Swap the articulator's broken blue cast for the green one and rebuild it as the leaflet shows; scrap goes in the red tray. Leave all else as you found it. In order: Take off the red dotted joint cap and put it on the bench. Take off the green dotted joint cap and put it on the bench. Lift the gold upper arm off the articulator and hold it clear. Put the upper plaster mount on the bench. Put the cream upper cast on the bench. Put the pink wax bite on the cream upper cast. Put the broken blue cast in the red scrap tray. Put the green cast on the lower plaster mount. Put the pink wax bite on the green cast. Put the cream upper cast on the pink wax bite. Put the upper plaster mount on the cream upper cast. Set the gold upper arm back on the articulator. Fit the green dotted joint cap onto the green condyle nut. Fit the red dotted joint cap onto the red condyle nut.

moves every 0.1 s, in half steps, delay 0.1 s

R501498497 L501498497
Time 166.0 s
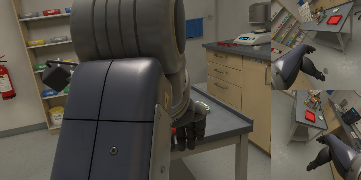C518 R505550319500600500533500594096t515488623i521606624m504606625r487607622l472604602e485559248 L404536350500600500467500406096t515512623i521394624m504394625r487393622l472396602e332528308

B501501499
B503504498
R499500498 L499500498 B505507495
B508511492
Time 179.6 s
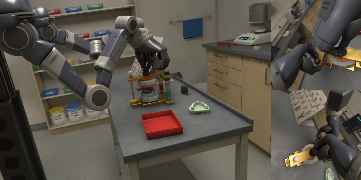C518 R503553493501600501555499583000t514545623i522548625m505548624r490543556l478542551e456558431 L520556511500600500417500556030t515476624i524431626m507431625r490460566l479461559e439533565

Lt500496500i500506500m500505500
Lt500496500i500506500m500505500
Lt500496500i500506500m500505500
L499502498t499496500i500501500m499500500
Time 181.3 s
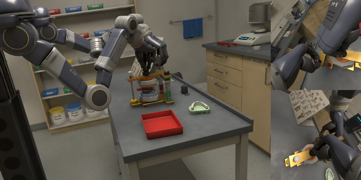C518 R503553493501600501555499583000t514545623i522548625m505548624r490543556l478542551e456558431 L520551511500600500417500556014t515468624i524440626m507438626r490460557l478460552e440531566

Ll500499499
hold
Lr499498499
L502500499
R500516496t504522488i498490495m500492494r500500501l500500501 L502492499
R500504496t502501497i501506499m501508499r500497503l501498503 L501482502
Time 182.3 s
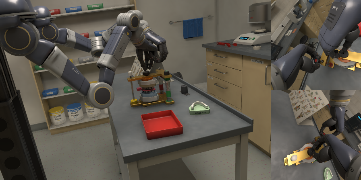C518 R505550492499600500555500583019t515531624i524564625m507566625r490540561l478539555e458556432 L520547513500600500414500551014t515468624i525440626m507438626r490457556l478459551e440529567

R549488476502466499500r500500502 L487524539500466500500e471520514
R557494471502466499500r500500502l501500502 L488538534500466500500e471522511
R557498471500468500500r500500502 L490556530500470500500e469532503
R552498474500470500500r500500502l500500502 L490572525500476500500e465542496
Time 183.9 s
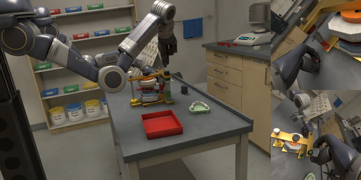C518 R525546483500600500516500599038t515520624i524573625m506573625r490540566l479539559e472542428 L516591528501600500401501516014t516468624i525440626m507438626r490457556l478459551e419552564

Lt503477491i497513495m500512494
Lt501489497i499506498m500505498
L497500499t499500500i501500500m499499500
L497498499t499501500i501498500m500498500
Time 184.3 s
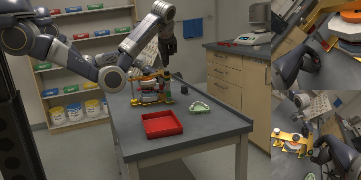C518 R525546483500600500516500599038t515520624i524573625m506573625r490540566l479539559e472542428 L516591527501600500401501516015t517469624i524440626m506439625r490457556l478459551e419552564

L499498498t500502500i500497500m500497500
L499490498t500503500i500496500m500496500
L497478499t500509499i500489499m500490500r500502502l501501502e508486509
L497458499t499512500i500486500m500487501r500502506l501502505e514480515
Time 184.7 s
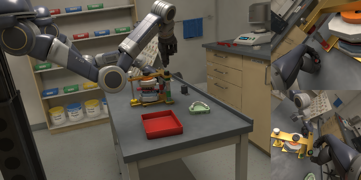C518 R525546483500600500516500599038t515520624i524573625m506573625r490540566l479539559e472542428 L516590528500600500401500516021t516472624i524436626m505435625r490457556l478459551e419552564

L497438499m501490500r500500505l500501504e519476514
L497418495i499495500r500500503l500501502e524470516
L495406492r500500502l500500502e530462517
L491402489r500500502e531458516
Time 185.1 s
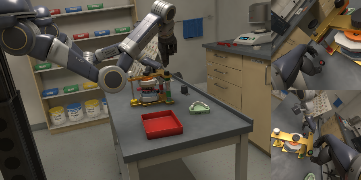C518 R525546483500600500516500599038t515520624i524573625m506573625r490540566l479539559e472542428 L515577527501600500401501516045t515483624i524423626m506423625r490459561l478460555e422547568

L487402487r500500502e535456514
L481406477500496500500r500500502l501500502e534458509
L471412466500490500500r500500502
L461436449501486502500r500500502
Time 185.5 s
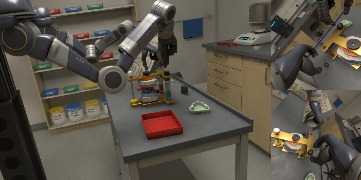C518 R525546483500600500516500599038t515520624i524573625m506573625r490540566l479539559e472543428 L513556524501600500401501515046t515484624i523423625m506423625r490459564l478460557e429538571

L450466432501484502500l500500501
L453486418500480500500r500501501
L466498413500476500500e549492457
L484502415501476502500
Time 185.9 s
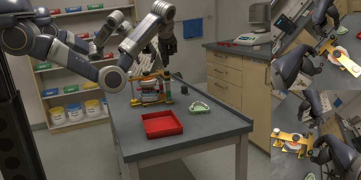C518 R525546483500600500516500599038t515520624i524573625m506573625r490540566l479539559e472542428 L503547511501600500400501502046t515484624i523423625m506423625r490459566l478461559e436534567

L501502426500476500500
L508502445500480500500
L507500467500486500500
L502498485500492500500
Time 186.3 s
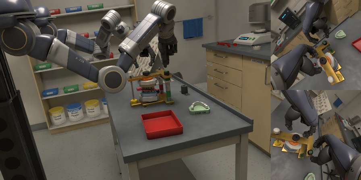C518 R525546482500600500516500599038t515520624i524573625m506573625r490540566l479539559e472542428 L503548495500600500401500484046t515484624i523423625m506423625r490460566l478461559e448532555

L500500496
hold
hold
hold
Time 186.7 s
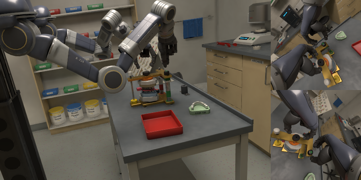C518 R525546483500600500516500599038t515520624i524573625m506573625r490540566l479539559e472542428 L503548493500600500402500481046t515484624i523423625m506423625r490460566l478461559e449531552

hold
L497498499
hold
L494496499
hold
L496498500
hold
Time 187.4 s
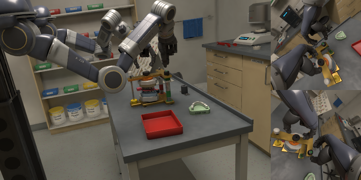C518 R525546483500600500516500599038t515520624i524573625m506573625r490540566l479539559e472542428 L503547493500600500402500481046t515484624i523423625m506423625r490460566l478461559e449531552

hold
R498508501 L500510500
R498520501 L501520502498498501500
R500534500 L501532502e489514505
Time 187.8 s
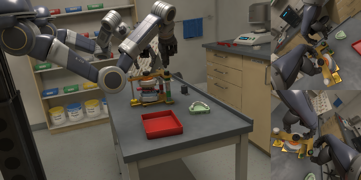C518 R525548483500600500516500599038t515520624i524573625m506573625r490540566l479539559e472543428 L503549493500600500402500481046t515484624i523423625m506423625r490460566l478461559e449532552

R500542500 L500538500e485516507
R497534499 L498530501e489514505
R497522499 L497520499
R497510499 L497514499
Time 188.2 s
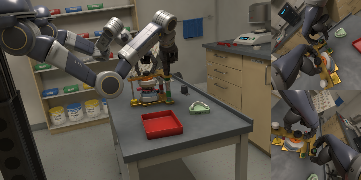C518 R525556483500600500516500599038t515520624i524573625m506573625r490540566l479539559e469546427 L503556493500600500402500480046t515484624i523423625m506423625r490460566l478461559e446535553

L497510499
hold
hold
Lm500500501
hold
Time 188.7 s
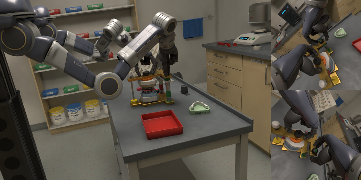C518 R525556483500600500516500599038t515520624i524573625m506573625r490540566l479539559e468547427 L503557493501600499402500480046t515484624i523423625m506423625r490460566l478461559e446536554

hold
Lt500499500i501499500
R500500500 Lm500499501
R501500502m501500500
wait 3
Rt500505500i500495500m500495500 Lt500495500i499505500m500504500
Rm499495500
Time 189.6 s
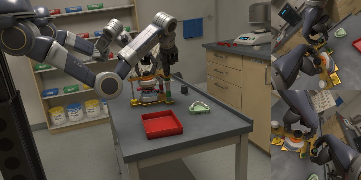C518 R526556483500600500516500599038t515520624i524573625m507573625r490540566l479539559e469547427 L503557493501600500402501480046t515484624i524423625m506423625r490460566l478461559e446536554

Rt500505500i500495500m499495500 Lm500505500
Rt500504500i500495500m500495500 Lt500495500i500505500m500504500
Rt500504500i500495500m500495500 Lt500495500m500504500
Rt500504500i500495500m500495500 Lt500495500i500505500m500504500
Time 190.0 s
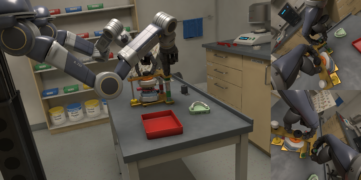C518 R526556483500600500516500599026t515526624i524568625m506567625r490540566l479539559e469547427 L503557493500600499402500480040t515482625i524426625m506428625r490460566l478461559e446536554

Rt500505500i500495500m500495500 Lt500494500i500505500m500504500
Rt500504500i500495500m500499500 Lt500494500i500505500m500504501
Rt500499500i500494500m500501500 Lt500494500i500506500m500504501
Rt500507498i499496499m500496499 Lt500493500i500506500m500505500
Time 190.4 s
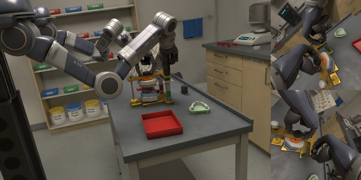C518 R526556483500600500516500599018t515529625i524562626m506563626r490540566l479539559e469547427 L503557493500600499402500480033t515479625i524430626m506433625r490460566l478461559e446536554

Rt502521493i498491496m499489495r500500498l500500498 Lt500493500i500506500m500501500
Rt503533487i497485494m499484493r500500497l501500497 Lt500492500i500501500
Rt504535484i497483493m499484492r500500497 Lt500496499i500502499m500501499
Rm500484493r500500497l501501497 Lt500490497i499506498m500505498r500500499
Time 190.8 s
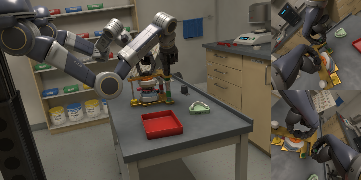C518 R525556483500600500516500599014t515532624i524560625m506562625r490540564l479539558e469547427 L503556493500600499402500480027t515476626i524434626m506434626r490460566l478461559e446536554

Rm500483492r500500497 Lt501484496i498510498m500509497r500500497l501500497
Rt503533485i496483493r500500497l500500498 Lt502480494i498511497m499510496
Rr500500497l500500498 L496512500m499509497r500500497
L496518500r500500497l501499498
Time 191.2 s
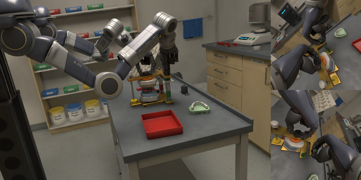C518 R526556483500600500516500599013t516533624i525560625m507562625r490540561l479540555e468547427 L504557493500600499402500480024t515475625i524436626m506436625r490460564l479461557e446536554

R497498499r500501497l500501498 L497522499t502481495l501499498
R499492498 L497526499r500500497l500500498
R500486500 Ll500500498
R500482500r499501499l500501499 L494526499r500499497l500500498
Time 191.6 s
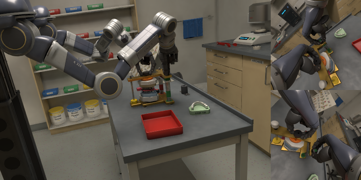C518 R525556483500600500516500599013t515533624i524560625m507562625r490541557l479541552e468547427 L504557493501600499402501480024t515475624i524436625m506436625r490460561l479460554e445536554

R500476500
R499474498 Lr500499498l500499498
R498484501t505532485r500501499
R501488502
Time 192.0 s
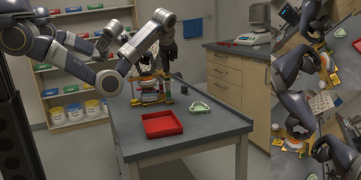C518 R525552483500600500516500599013t515533624i524560625m507562625r490542557l478542551e470545427 L504557493501600499402501480024t515475624i524436625m506436625r490459558l479460552e445536554

R500492500 Lr500499499l500499499
hold
hold
Lr499498499
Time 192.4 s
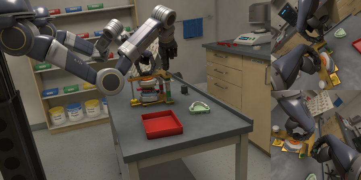C518 R525551483500600500516500599013t515533624i524560625m507562625r490542556l478542551e471544428 L504557493501600499402501480024t515475624i524436625m506436625r490458556l478458551e445536553

hold
hold
hold
R503500501
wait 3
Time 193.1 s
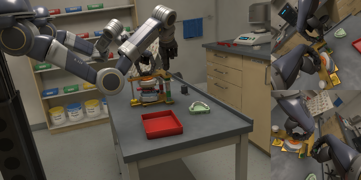C518 R526551483500600500516500599013t515533624i524560625m507562625r490542556l478542551e471544428 L504557493501600499402501480024t515475624i524436625m506436625r490457556l478458551e445536553

R500488500t504528488i497485494m498485493
R502474499t504524490i497487495m498486494
R507468493500508500500t504522492i497488496m499488495
R514474489500518500500t503520493
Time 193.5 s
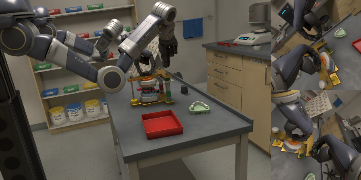C518 R526547483500600500517500599013t516533624i524561625m505562625r490542556l478542551e472543428 L504557493501600499402501480024t515475624i524436625m506436625r490457556l478458551e445536553

R520494483500528500500t502519494i498489496m501490496
R523514481500534500500t501518494
R523528481500538500500t501518494m500491496 L496516500
R522536482500538500500t501518494i498490497 L496506500
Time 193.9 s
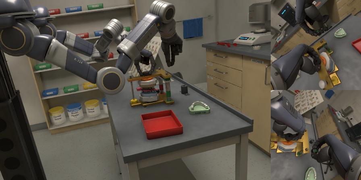C518 R530547479500600500538500592014t516532624i524561625m506561625r490542556l478542551e471543427 L504557493501600499402500480024t515475624i524436625m506436625r490457556l478458551e445536553

R520540483500536500500 L496492500
R518542484499536498500 L494478499
R514544484499538498500 L494464499
R510548486500536500500t501517495 L494458499
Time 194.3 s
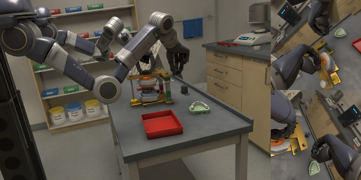C518 R535556475500600500563500578014t516532624i524561626m506562625r490542556l478542551e467550425 L503554493499600499402499480024t515474624i524436625m506436625r490457556l478458551e446535553

R510564486500526500500 L496458500e514474500
R512584485499516498500 L499458506e512474504
R513598487 L499456529e502478518
R509600492 L498452556e488482534
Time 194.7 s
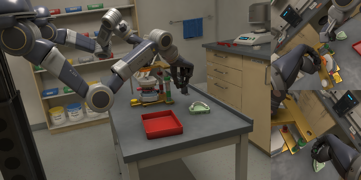C518 R538572472500600500576500566014t516531625i524560626m506561625r490542556l478542551e460556424 L503545494500600500402500480024t515474624i524436625m506436625r490457556l478458551e449530553

R502584496 L497452578e478484547
R499562498i498491497m500492497 L496454590e469486553
R497540499 L494454596e465488553
R497522499 L496454595e464486551
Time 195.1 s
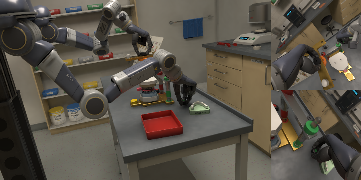C518 R540589471500600500575500566014t516532625i524560626m506561625r490542556l478542551e454560423 L503535512500600499402500480024t515474624i524436625m506436625r490457556l478458551e445527562

R497512499 L498456594
L497456592502502499500
L498460587
L498464575
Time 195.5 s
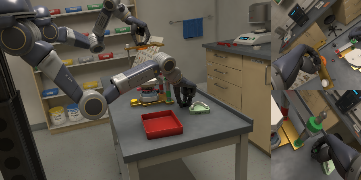C518 R540591471500600500575500566014t515532624i524561626m506562625r490542556l478542551e453561423 L503526533500600500402500481024t515474624i524436625m506436625r490457556l478458551e437524572

L500472552
L500484531e488486515
Rt501517495 L499492513e492490510
Le500500500
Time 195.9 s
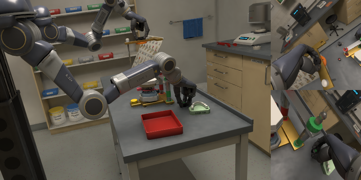C518 R540591471500600500575500566014t515532625i524560626m506562625r490542556l478542551e453561423 L503521544500600500402500481024t515474624i524436625m506436625r490457556l478458551e433521577

hold
hold
hold
hold
L500498496
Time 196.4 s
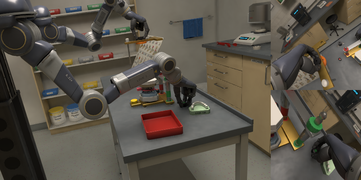C518 R540591472500600500575500566014t515531625i524560626m506562625r490542556l478542551e453561423 L503521544500600500402500481024t515474624i524436625m506436625r490457556l478458551e432521577

hold
Lt500481495m500509496
hold
hold
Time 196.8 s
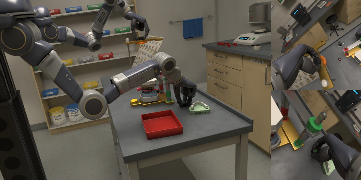C518 R540591472500600500575500566014t515531625i524560626m506562625r490542556l478542551e453561423 L503521544500600500402500481024t515474624i524436625m506436625r490457556l478458551e433521577

hold
hold
R498502497t500509497i499495498m500496498
Rt500501500i500499500m500499500
R498500497t500498500i500501500m500501500
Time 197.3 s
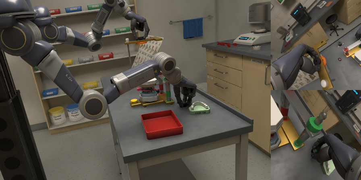C518 R540591471500600500575500566015t515531624i524561626m506562625r490542556l478542551e453561423 L503521544500600500402500481024t514474624i524436625m506436625r490457556l478458551e433521577

R496496498t500497500i500503500m500502500
R496488498t500496500i500504500m500504500
R496472498t500494500i500508500m500507500r500499502l500499501
R497446499t500487500i500515500m500514500r500499504l501498503 Lt502481495
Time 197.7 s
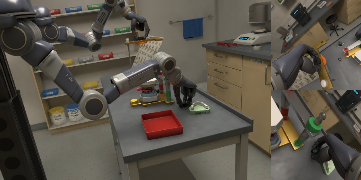C518 R540590471500600500575500566021t515528625i524564626m506564626r490542556l478542551e453561423 L503521544500600500402500481024t514474624i524436625m506436625r490457556l478458551e433521577

R494424502t500481500i500520500m500520500l501498506
R489408505t500476500i500524500m500524500r500499506
R479402508t500475499i499521500m501525499
R467402516t500483499m501516499r500499505l500500502
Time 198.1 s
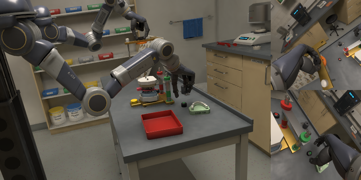C518 R539575472501600500575500566063t515508625i524586626m506586626r490541561l479539556e457558424 L503521544500600500402500481024t514474624i524436625m506436625r490457556l478458551e433521577

R457410522501504502500i500508499r500500502l500500502
R449428528501516502500m500502500r500500502
R444448528500528500500
R439464531500534500500
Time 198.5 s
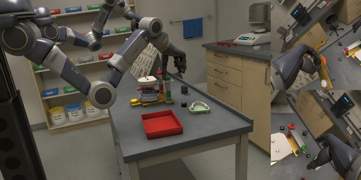C518 R530556477500600500579500561095t515491624i524601625m507602625r490540565l479539559e461554427 L503521544500600500402500481024t515474624i524436625m506436625r490457556l478458551e433521577

R433474536500536500500
R426486540498536501500
R422496542499536503500
R430506539501532502500
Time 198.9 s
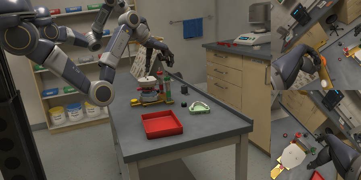C518 R516550485501600500593500538096t515491624i524602625m506603625r490540566l479539559e458556434 L503521544500600500402500481024t515474624i524436625m506436625r490457556l478458551e433521577

R442514532500526500500
R461518517500516500500
R481518507
R493512500 Lt503481495
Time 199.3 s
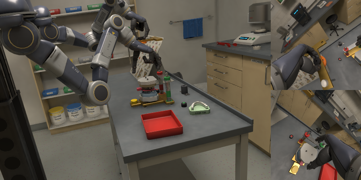C518 R503553493500600500598500519096t515491624i524602625m506603625r490540566l479539559e453558439 L503521544500600500402500481024t515474624i524436625m506436625r490457556l478458551e433521577

R496506498
hold
hold
hold
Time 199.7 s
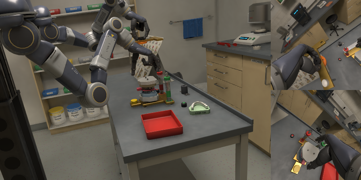C518 R503555493500600500598500519096t515491624i524602625m506603625r490540566l479539559e452559439 L503521544500600500402500481024t516475625i524436625m506436625r490457556l478458551e433521577

hold
hold
R497496495
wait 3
R500508496
